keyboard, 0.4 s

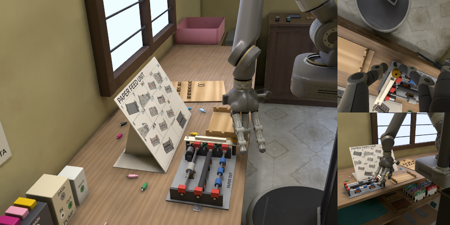R 214 603 968, 0 100 -3, 12 -3 -99, 29, tips 0 -28 176, 30 125 157, 0 25 178, -30 124 157. Base. Camera 686, -3 46 89, 100 6 0

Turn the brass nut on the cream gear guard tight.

> a29 s31 x1 thumb 0 -2 0 middle 0 -1 -1 B 0 0 0.1
